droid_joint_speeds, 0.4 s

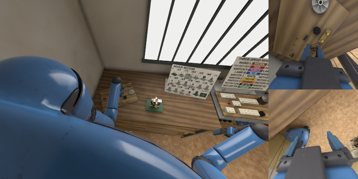R joints 31 15 99 0 -113 -31, 452 -441 201, 0 0 -100, 0 -100 0, 94. L joints 26 2 97 0 -98 -48, 412 376 101, 0 1 -100, -38 -93 -1, 24. Torso joints 830. Base. Head 30 58. Camera 91 35 921, 46 27 -85, 50 -87 0

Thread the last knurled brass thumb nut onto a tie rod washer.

[0.00, 0.00, -0.01, 0.00, 0.00, 0.00, 0.00, -0.53, 0.02, 0.19, 0.00, -0.22, 1.25, 1.00, 0.000, 0.000, 0.000, 0.000, 0.00, 0.00]
